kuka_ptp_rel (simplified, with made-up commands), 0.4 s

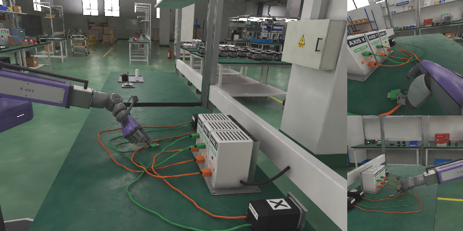R joints -36 75 58 -59 -60 147, 652 250 42, 67 23 -71, 32 -95 0, 16, tips 15 23 122, 15 72 122, 7 36 86, -9 32 78, -18 32 70. Torso joints 611. Base. Camera 996 -693 499, -23 92 -32, 97 25 4

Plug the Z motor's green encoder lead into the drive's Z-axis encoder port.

PTP_REL {A1 -0.45, A2 -2.23, A3 19.6, A4 -1.06, A5 -0.47, A6 3.23}
GRIP(16.7)
